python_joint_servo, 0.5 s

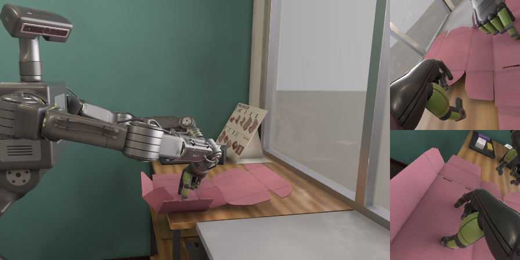R joints 81 20 -99 64 128 -62 -52, 490 -17 17, -30 1 -96, 6 100 0, 49, tips 16 2 125, 16 89 125, 7 43 74, -10 40 66, -22 39 59. L joints 62 34 -55 60 101 -59 -56, 623 173 49, 11 -21 -97, -44 87 -23, 27, tips 17 -18 107, 16 -76 107, 6 -44 74, -10 -40 66, -22 -39 60. Torso joints 350. Base. Camera 303 -1099 444, 20 96 -17, 98 -20 2
right.servo_j([1.410, 0.351, -1.733, 1.115, 2.241, -1.075, -0.905])
right.gripper.move(0.049)
right.move_thumb(0.016, 0.002, 0.125)
right.move_index(0.016, 0.089, 0.125)
right.move_middle(0.007, 0.043, 0.074)
right.move_ring(-0.010, 0.040, 0.066)
right.move_little(-0.022, 0.039, 0.059)
left.servo_j([1.079, 0.598, -0.967, 1.050, 1.758, -1.029, -0.975])
left.gripper.move(0.027)
left.move_thumb(0.017, -0.018, 0.107)
left.move_index(0.016, -0.076, 0.107)
left.move_middle(0.006, -0.044, 0.074)
left.move_ring(-0.010, -0.040, 0.066)
left.move_little(-0.022, -0.039, 0.060)
torso.move(0.350)
base.move(0.000, 0.000, 0.000)

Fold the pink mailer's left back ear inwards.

right.servo_j([1.397, 0.345, -1.742, 1.104, 2.234, -1.071, -0.909])
right.move_thumb(0.014, 0.003, 0.124)
right.move_index(0.014, 0.092, 0.125)
right.move_little(-0.021, 0.039, 0.059)
left.servo_j([1.024, 0.557, -0.956, 0.991, 1.754, -0.992, -1.046])
left.move_thumb(0.016, -0.017, 0.107)
left.move_middle(0.006, -0.043, 0.074)
left.move_little(-0.021, -0.039, 0.060)
